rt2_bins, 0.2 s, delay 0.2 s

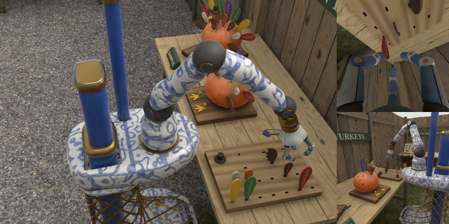R 539 -207 218, 39 -7 -92, 81 49 31, 41, tips 0 -29 146, 24 14 146, -25 14 147. Base. Camera -123 -958 1230, 16 72 -68, 98 -22 0

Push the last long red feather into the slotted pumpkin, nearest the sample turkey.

0 133 119 121 130 126 129 181 128 128 128 128 128 128 128 128 128 128 128 128
